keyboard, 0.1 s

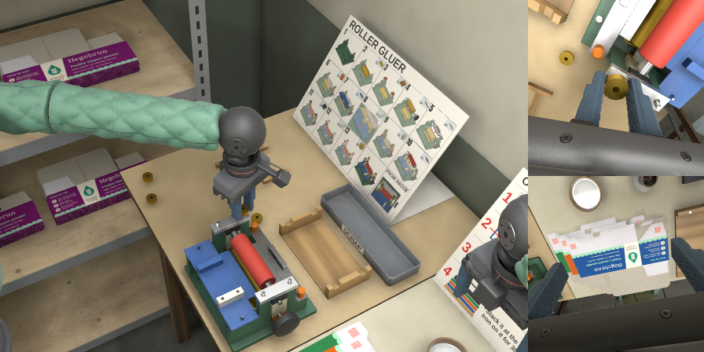R 335 800 476, 0 100 0, 49 0 -87, 110. L -30 962 819, 0 100 0, -67 0 -74, 24. Base. Camera 1103, 1 73 69, 100 -1 0

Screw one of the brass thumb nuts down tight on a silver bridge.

L> e12 x24
